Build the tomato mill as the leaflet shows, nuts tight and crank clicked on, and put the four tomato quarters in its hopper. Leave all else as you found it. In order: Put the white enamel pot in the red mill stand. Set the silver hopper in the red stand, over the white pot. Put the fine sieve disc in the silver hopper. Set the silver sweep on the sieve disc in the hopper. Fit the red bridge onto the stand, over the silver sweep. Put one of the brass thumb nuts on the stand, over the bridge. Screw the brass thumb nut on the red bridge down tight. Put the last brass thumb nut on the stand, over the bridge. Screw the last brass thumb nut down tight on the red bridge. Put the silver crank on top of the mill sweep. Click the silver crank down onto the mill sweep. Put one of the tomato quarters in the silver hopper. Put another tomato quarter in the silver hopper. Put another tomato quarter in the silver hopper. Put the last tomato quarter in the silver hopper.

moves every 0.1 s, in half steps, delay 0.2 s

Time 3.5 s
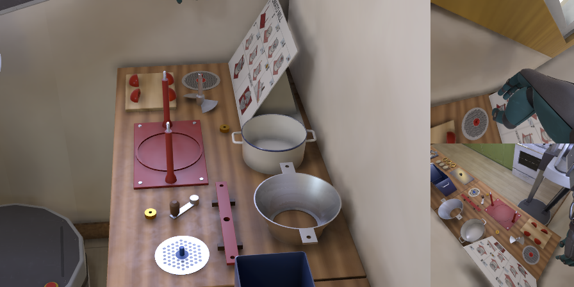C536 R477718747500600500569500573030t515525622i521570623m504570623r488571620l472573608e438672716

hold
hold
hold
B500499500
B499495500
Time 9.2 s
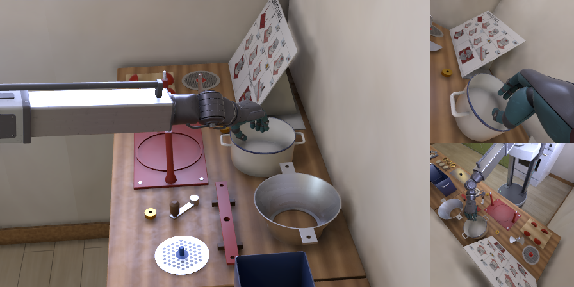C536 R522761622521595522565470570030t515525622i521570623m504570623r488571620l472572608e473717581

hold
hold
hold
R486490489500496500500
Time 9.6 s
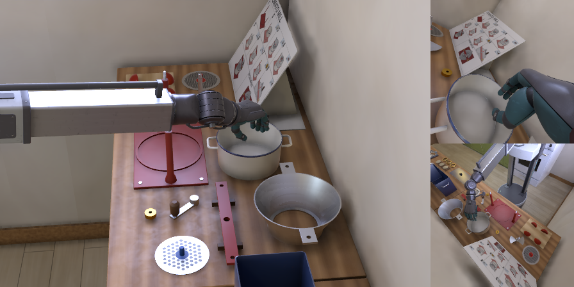C536 R523761622521595522565470570030t515525622i521570623m504570623r488571620l472572608e473717581

R466484477500490500500
R444490466502484499500
R434500460503480501500
R445510468501486502500
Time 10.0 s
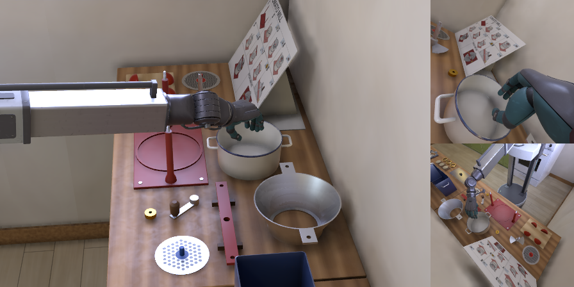C536 R517759619520595523561469573030t515525622i521570623m504570623r488571620l472572608e471715579

R468516481
R486512489
hold
hold
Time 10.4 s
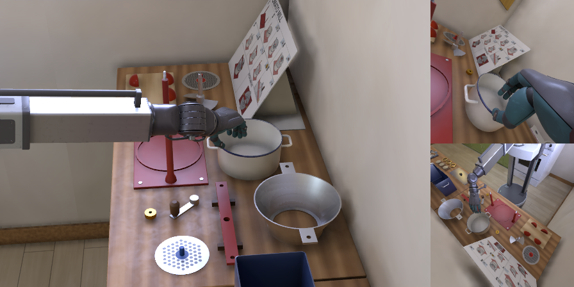C536 R507761613518595525555469577030t515525622i521570623m504570623r488571620l472572608e462717571

hold
R500518500
R500540500
R502554499
R502558499t500501500m500498500r500497500l500496500
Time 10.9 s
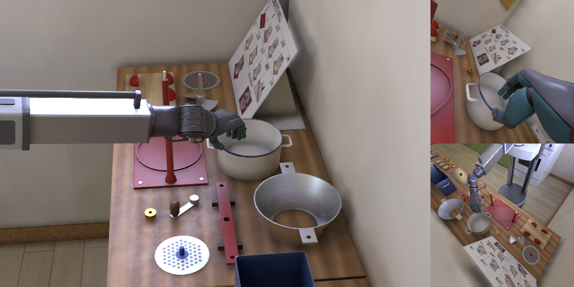C536 R507763613518595525555469577030t515525622i521570623m504570623r488571620l472572608e462719571

R502550499t500505500i500497500m500495500r500494500l500493500
R502538499r500494500l500493500
R501520497t500504500i500497500m500495500r500494500l500494500
Rt500504500i500497500m500495500r500494500l500496500
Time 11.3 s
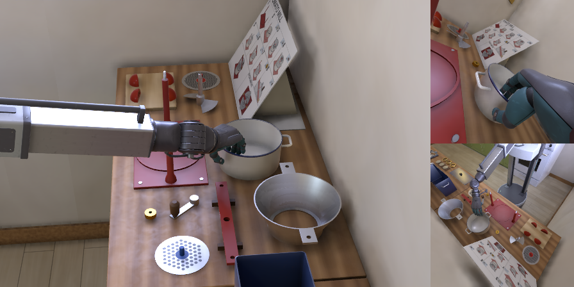C536 R507774613518595526555469577027t515527622i521569623m504568623r488568620l472569608e462729571

Rt500504500i500497500m500495500r500494500l500496500
R502500499t500504500i500497500m500495500r500494500l501501500
Rt500504500i500497500m500495500r500494500
Rt500504500i500497500m500495500r500494500
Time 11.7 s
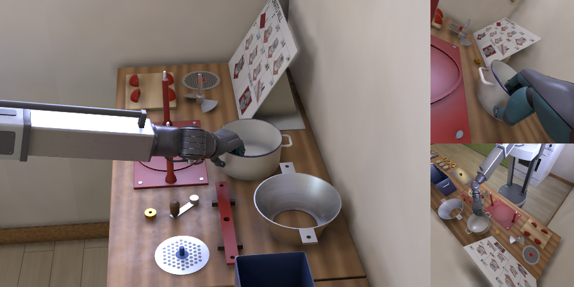C536 R507777613518595525555469578016t515532622i521565623m504562623r488560620l472563608e462731571

Rt500504500i500496499m500495500r500495499l500501500
Rt500504500i500496499m500495500
Rt500504500m500496500r500499499
Rt500504500i500500501
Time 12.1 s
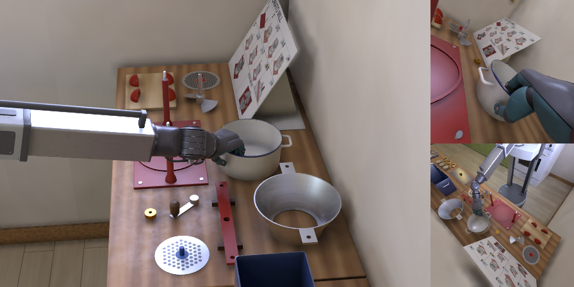C536 R507777613518595525555469578006t515537622i521561623m504555623r487554620l473565608e463731571

Rt500499500m500500499
Ri500502501
Rt502521491i499492498m501492497r501497499l500499500
Rt506539476i499480493m501486494r501494498l500498500
R499496498t508543468i499476490m501484492r501493497
R499476498t507542469i499479491m501484491r501492497l500498500
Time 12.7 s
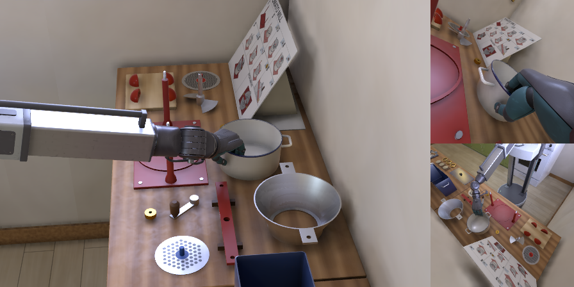C536 R507777613518595525555469578002t515540622i521560622m504553623r487554619l473565608e463731571

R498448501501498497500t508544466i499479491m501482490l500497500
R490420512501496497500t509546461i500476489m502480488r501492496
R476400524502494499500m502481489r501493497l500497500
R457406538502492499500i500475489r501495498l500497500
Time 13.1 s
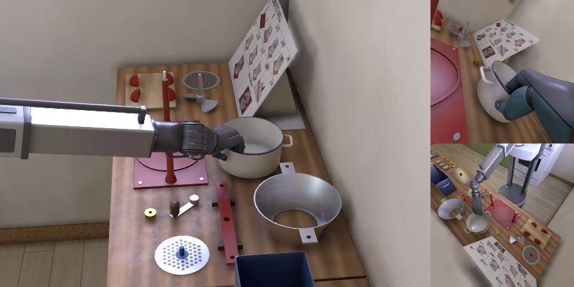C536 R507772613517595525555470578000t516542621i520557621m504551623r488552619l473562608e462727571

R437426548504490498500t507545462i500474488r500497499l500497499
R421454547504490498500r500498499l500496499
R409476542503490496500
R402498528501490497500t505545462r501497499l500501500
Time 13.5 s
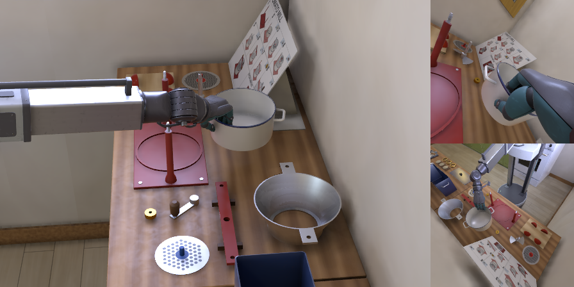C536 R497754621515596525550471581000t519543621i520557621m504550623r488548618l473558608e455710577

R398514516502492499500
R399530500502492499500
R404538489502490499500
R412546478502492499500i499475489m502482489r500496498l500501500
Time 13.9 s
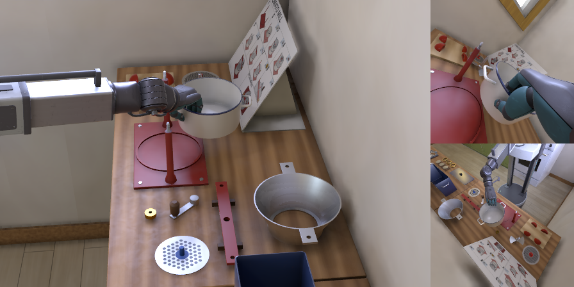C536 R476753629514596526545471584000t519543621i521557621m504550623r488549618l473558607e437710581

R422548471504494498500
R443542473
R468530481503498501500t504546462m502482488l500502500
R487514489
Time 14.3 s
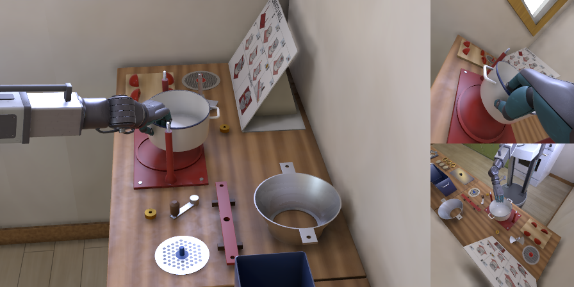C536 R456763625513595527540470587000t519543621i520557621m504550623r488549618l473559607e420718576

hold
hold
Rr501497499l500501500
R501496497503500496500
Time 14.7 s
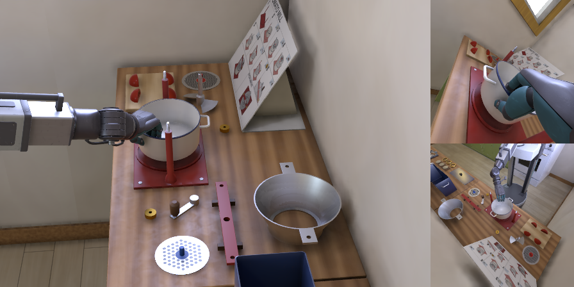C536 R452768622512595527539470587000t518542621i520557621m504550623r488548618l473561607e416721574

Rt503546463l500501500
R499498498
R500500500501500497500
R500502500499500498500
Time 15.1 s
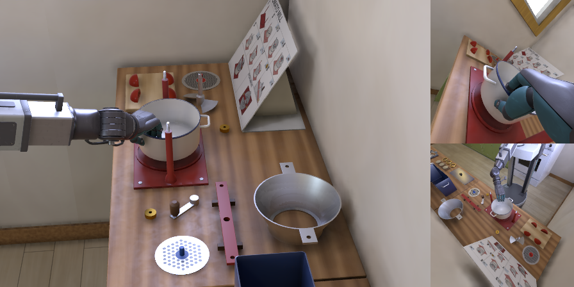C536 R452768622512595527539470587000t518542621i520557621m504550623r488549618l473561607e416722574

R502504499499500498500
R503504501499500498500
R501504502498500496500t503546463m502481488
R500504500498500496500
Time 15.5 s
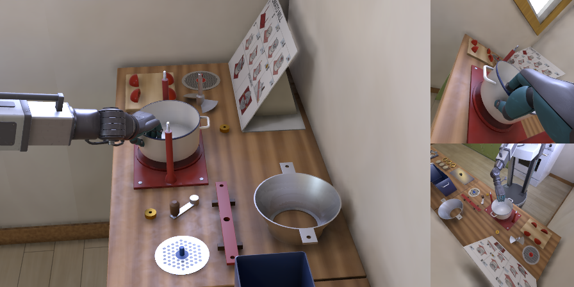C536 R452769623512596526539471587000t518542621i520557621m504550623r488549618l473562607e416722575

R500502500499500498500
R500502500499500498500
R500504500499500498500
R500506500499500498500t502546463m502480487
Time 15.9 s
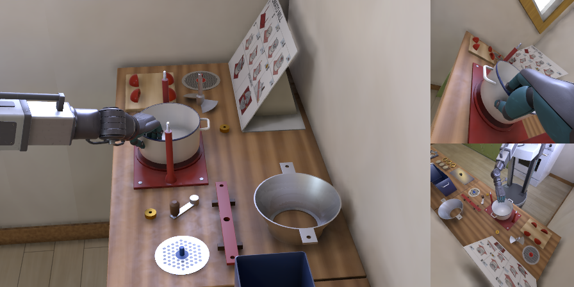C536 R452771623512596523539474588000t518542621i520557621m504550623r488549618l473562607e416723576

R500506500
R501506497
R501506497
R501506497
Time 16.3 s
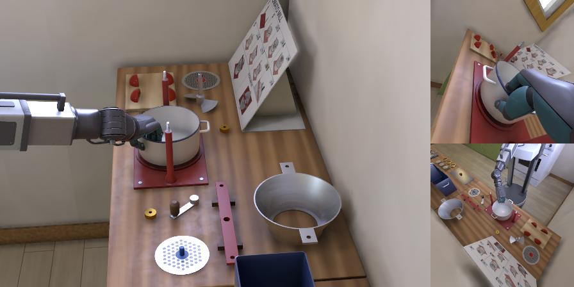C536 R451773623512597521539476589000t517542621i520556621m504550623r488549618l473562607e416724577

R501506497
R501504497
R501496497
Rt501545464i499476489m502479486
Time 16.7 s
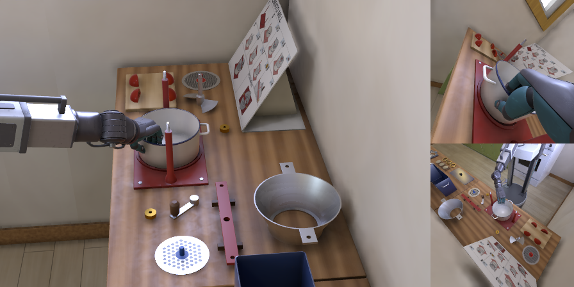C536 R451775623512597521539476589000t517542621i520556621m504550623r488549619l473562607e416725577

hold
hold
hold
hold
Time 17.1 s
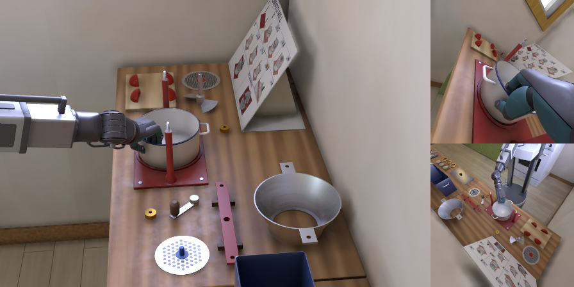C536 R451775623512597521539476589000t517542621i521556621m504550623r488549619l473562607e416725577

R500496500t500541471i499480492m502482489r500497499
R500500500500500500500t497519491i500492498m501492496r500499499
Rt500499500i501500500m500501500r501500500
Ri501500500r500501500l500501500
Rr500501500
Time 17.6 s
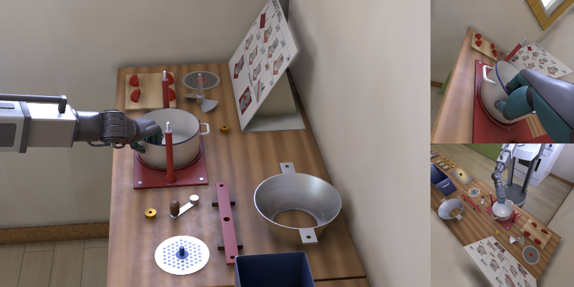C536 R451775623512597521540476589000t518541622i521557622m504550623r488549619l473562607e416725577

Rt499501499i499500500m500501499r500501500l500502500
Rt499499499i500502500m500502499r500503500l500503500
Rt498494499i500506500m500507499r500508500l500506501
Rt497490500i500512500m500512500r500511501l500510501
Rt498489501i500514500m500513501r500513500l500510500
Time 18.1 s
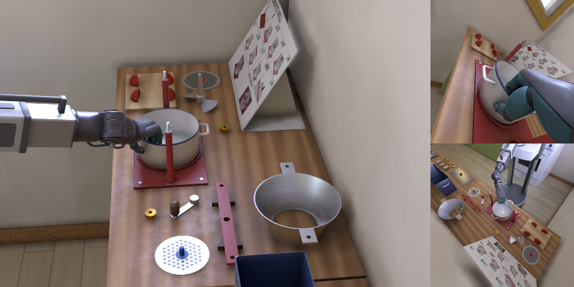C536 R451775623512597521539476589002t518539621i521559622m504553623r488551619l473564607e416725577

Rt498490501i500512501m500512501r499513500l500512499
Ri500505500m500507500
R502496499t500497500i500501500l500504499
R502478499i500498500
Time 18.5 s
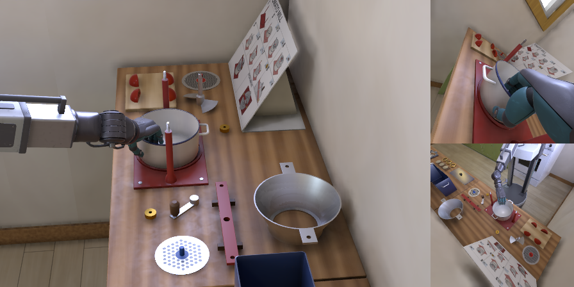C536 R451775623512597521539476589027t516528622i521574623m504567623r488566619l473576607e416725577

R502454499t500502500i500499500m500498500r500499500l500499500
R501428497i500497500r500498500l500496501
R507408496500504500500i500496500l500492501
R521404493504512498500l500491501
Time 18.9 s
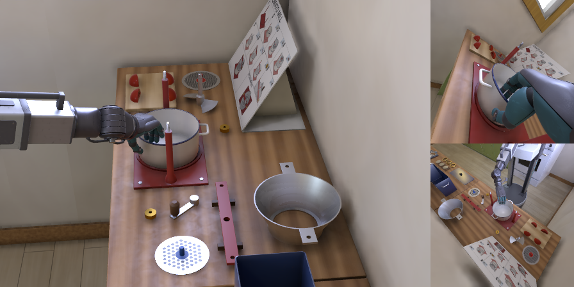C536 R451770623512597521539476589032t515525622i521574623m504570623r487570619l473580607e416721577

R538410491508520498500i500497500
R550424488510528497500t500504499i500499500m500499500
R557436484511532495500t501514496i500495499m500496499
R562444481512534492500t500499500i500499500m500501500
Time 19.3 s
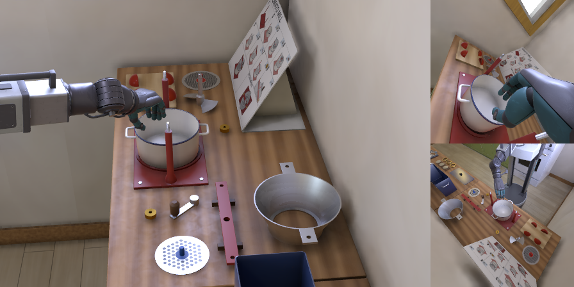C536 R456750622515596522546473584027t515527622i521570623m504568623r487569619l473571608e416705576

R567450477511534490500m500501500
R569458473509534491500
R573466471509534491500t500497501
R576472468508534489500
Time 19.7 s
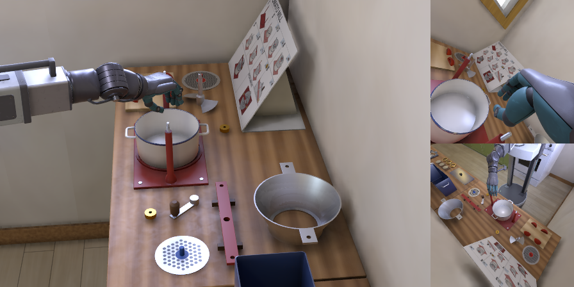C536 R469736619526593525564464568023t515530621i521568623m504567623r487569619l473570608e418698575

R576480463508534489500
R576490459507534487500
R574498455505534488500
R570508453503536489500
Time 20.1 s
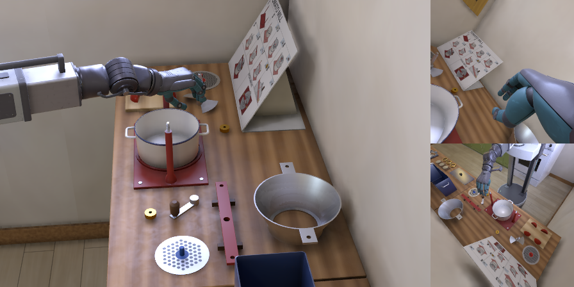C536 R486730612538590522576456547026t515527622i521569623m504568623r487569619l473570608e424696575

R568516449504536487500
R562528446504534487500
R557538444503534487500
R551546442501534488500
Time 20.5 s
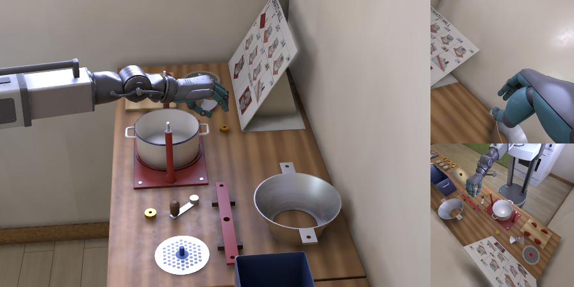C536 R502730601550585514582448524026t515527622i521569623m504568623r487569619l473570608e432700575

R545552443501536488500
R536558443500536487500
R528562445498534488500
R522570446497530490500
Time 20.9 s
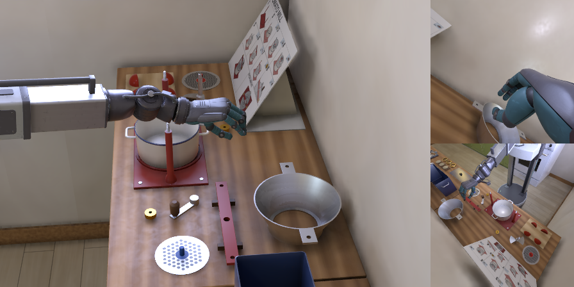C536 R513740589560580502580440502026t515527622i521569623m504568623r487569619l473570608e438712575

R518574448498524492500
R513560460500514496500
R506542472499506498500
R502522486
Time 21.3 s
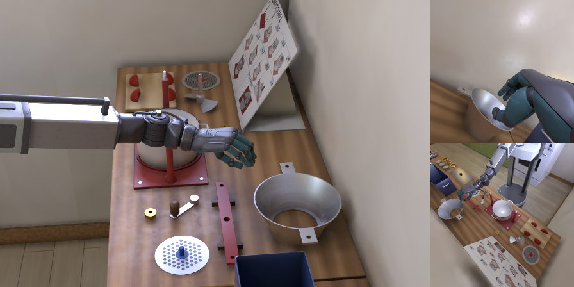C536 R518754577565575488574434486026t515527622i521569623m504568623r487569619l473570608e442728575

R502508495
hold
hold
R512518496
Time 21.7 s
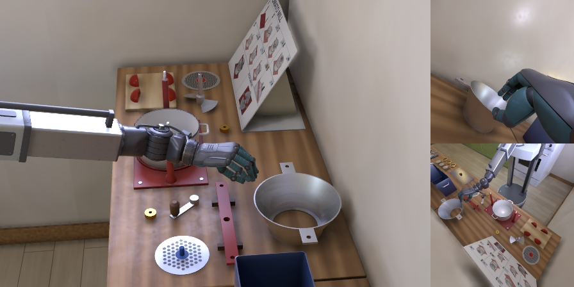C536 R519759573565574486572433484026t515527622i521569623m504568623r487569619l473570608e443733573

R522540495
R531554495
R533558494498500501500t500502500m500499500r500499500l500499500
R530552493t500505500i500496500m500496500r500496500l500496500
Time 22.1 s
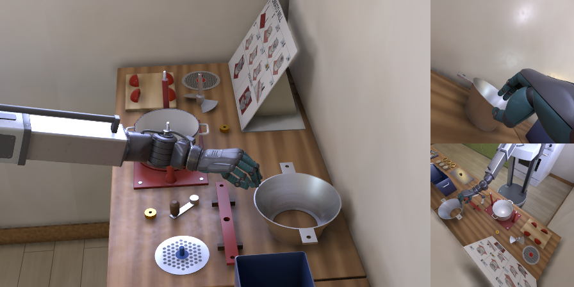C536 R522765572565574486572433484026t515527622i521569623m504568623r487569619l473570608e445737573

R521542493t500505500
R512522496t500505500i500496500m500495500r500496500l500496500
Rt500504500i500496500m500495500r500496500l500495500
R501500497t500504500i500496500m500495500r500496500l500495500
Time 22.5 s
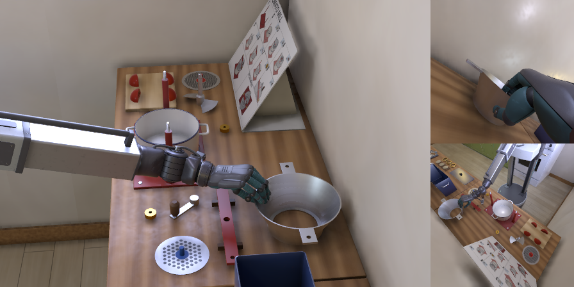C536 R528775571565574485573433485018t515532622i521565623m504564623r487565619l473567608e452747573

Rt500504500i500496499m500495500r500496500l500494500
Rt500504500i500496499m500495500r500496500l500497500
Rt500504500m500495500r500496500l500499500
Rt499504500i500500501m500495500r500496500
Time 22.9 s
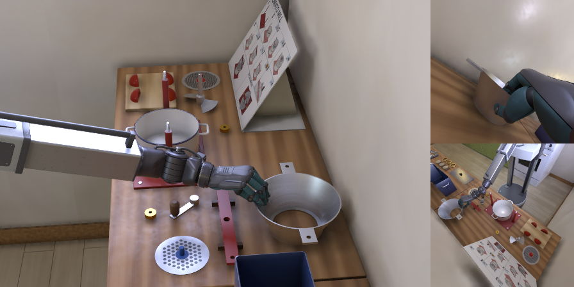C536 R528775571565574485573433485008t515536622i521560622m504558623r487560619l472562608e452747573

Rt499504500m500496500r500496500
Rt500499500m500499500r500496500
Ri500501500m500500499r500496500
Rt503521490i500490497m501493497l500495499
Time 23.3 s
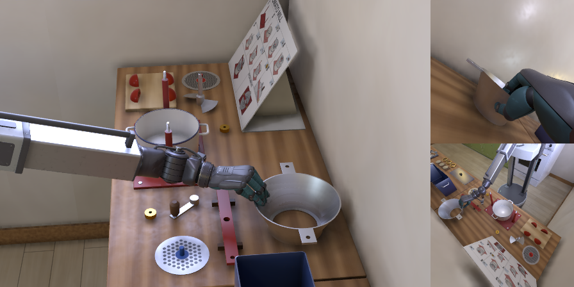C536 R528775571565574485573433485003t515539623i521560622m504554623r487555619l472562608e452747573

Rt506540475i499478492m501487493r501495498l500494499
R500496500t510548460i499471487m501482490r502491496
R500474500t509547461i498474488r502491496l500499500
R499448503i498473487m502483490r501493497l500501500
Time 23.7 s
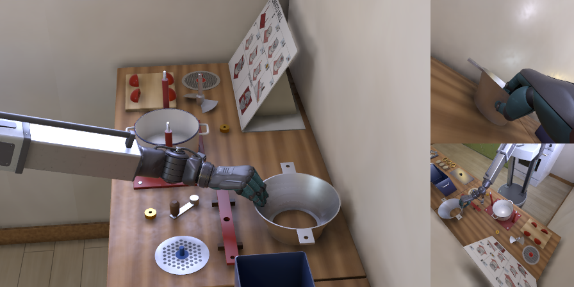C536 R528776571565575485573433485000t516542621i521557622m504552623r487553619l473558607e452747573

R488422515l500501500
R475406531i499472487m501484491r500497499l500499500
R463408546499498498500l500501500
R453418558497498499500
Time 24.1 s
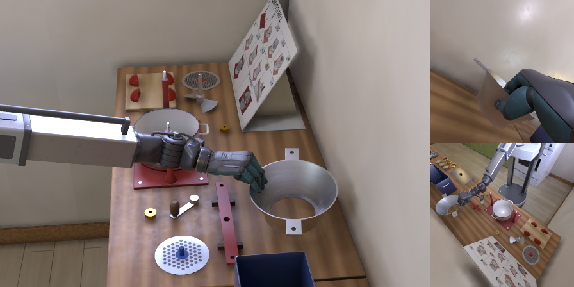C536 R526763574564575485573434484000t518543621i521557622m504551622r488549618l473558607e451738574

R446430566496496500500t505545462i499471486l500499500
R441442569496492502500l500499500
R436452571495490503500
R432456573495490503500l500499500
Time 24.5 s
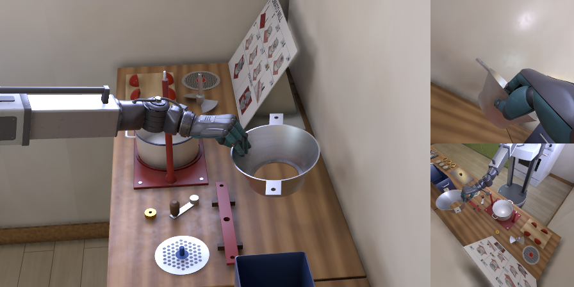C536 R515746587564576486575435487000t519543621i520557622m504550622r488548618l473558607e441722583

R429464572495490503500
R428468573495490503500
R425474572495490503500t504545463l500498500
R422480572494490501500
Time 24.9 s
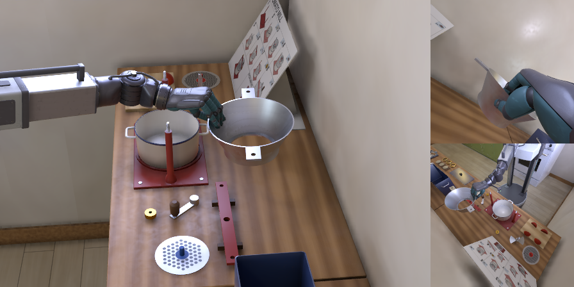C536 R500737604562577488577437495000t519543621i521557622m504550622r488549618l473557607e427713594

R421486570494490501500m501484490l500497499
R419490571493490504500
R419494569493490504500
R417498565495490503500t503545463m501484490l500503501
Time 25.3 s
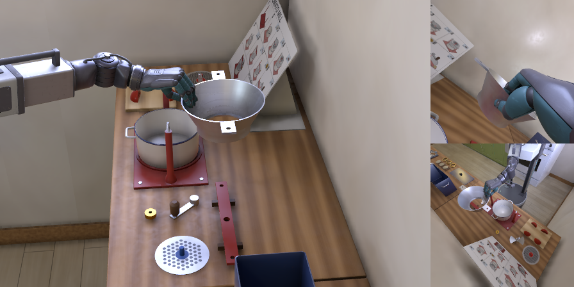C536 R482734620561578489579439503000t519543621i521557622m504551622r488549618l473554607e412708604

R416504564494490501500
R415508562494490501500
R416514559t503545463l500499500
R422520554498496501500
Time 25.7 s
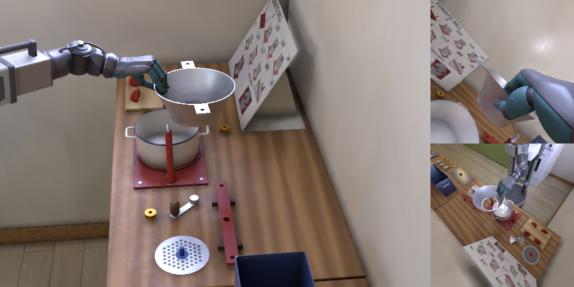C536 R463734635560579490580441512000t519543621i521557622m504551622r488549618l473556607e396706614

R441520539
R463518524t502545463m502483489l500498500
R482510509
hold
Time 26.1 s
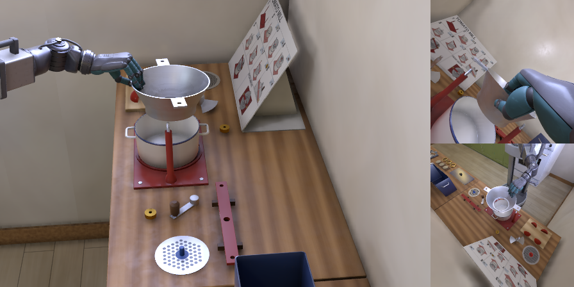C536 R448738645560580491580442515000t518543621i521557622m504551622r488549618l473555607e382709622

Rt502545464l500498499
R504500498499500498500
hold
Rt501544464l500505501
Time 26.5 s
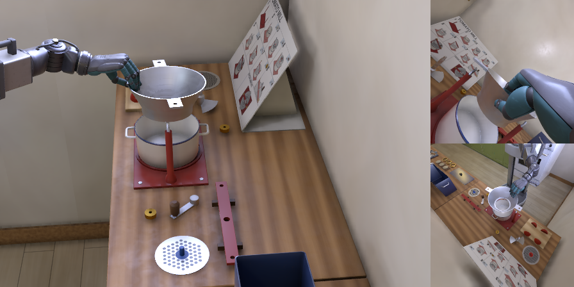C536 R446739646559580491580442515000t518543621i521557622m504551622r488549618l473552606e380710623

R502504499503504496500
R503510501504508495500
R504516503508512494500
R504520503511514495500
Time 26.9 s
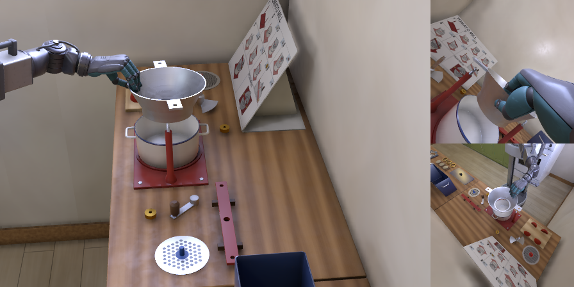C536 R446740646560580490580441512000t518543621i521557622m504551622r488549618l473556607e380711623

R503518501507512496500
R503512501505510497500
hold
hold
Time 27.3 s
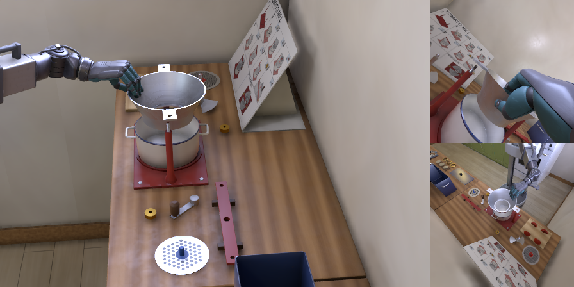C536 R447744647561579490579439501000t518543621i521557622m504551622r488549618l473557607e380716627

Rt500544464
hold
R499498498
R499502498
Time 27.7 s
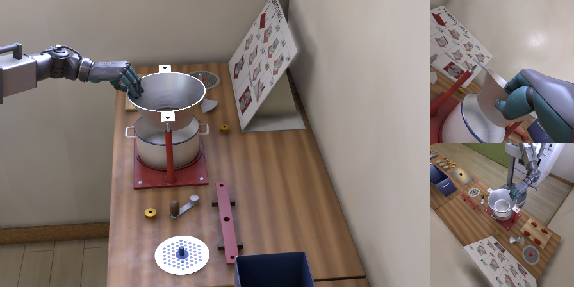C536 R447745647561579490579439499000t518543621i521557622m504551622r488549618l473557607e380716628

R499506498502500499500
R500508500
R502508499
R501508497
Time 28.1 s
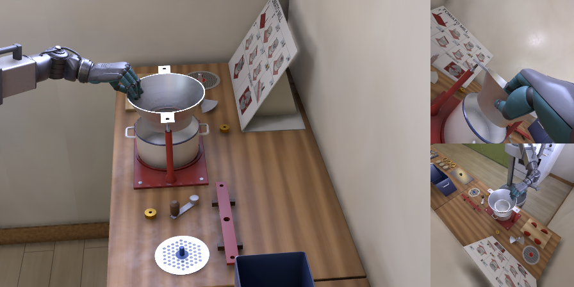C536 R446746647561579491579439499000t518543621i521557622m504551622r488549618l473557607e380717628

R501508497t500544465m502482488
R502508499
R502508499
R501508497
